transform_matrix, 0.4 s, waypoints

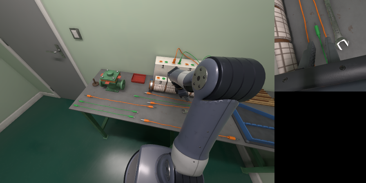R 478 -95 944, -4 -62 -78, -100 6 1, 23. Base. Head 12 48. Camera 18 170 1453, 65 14 -74, 21 -98 0
matrix: -0.046 -0.998 -0.044 0.478 -0.783 0.063 -0.619 -0.095 0.621 0.006 -0.784 0.944; gripper: 0.023
base: 0.000 0.000 0.000
head: 0.209 0.838

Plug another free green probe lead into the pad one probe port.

matrix: -0.022 -1.000 -0.019 0.480 -0.767 0.029 -0.641 -0.116 0.641 0.000 -0.768 0.894
